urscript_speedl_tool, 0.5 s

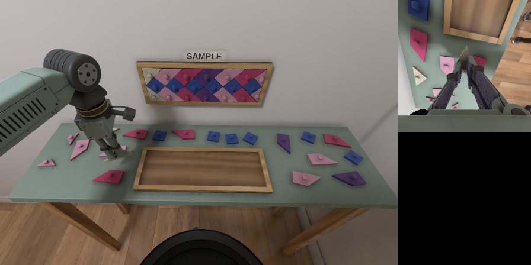R -238 431 328, -1 100 0, 16 0 -99, 11. Base. Camera 510, 0 74 67, 100 0 0

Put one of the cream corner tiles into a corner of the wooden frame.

speedl(in_tool([0.160, -0.007, 0.030, 0.00, -0.01, -0.76]), a=5)
rq_move(254)
set_base([0.000, 0.000, 0.000])
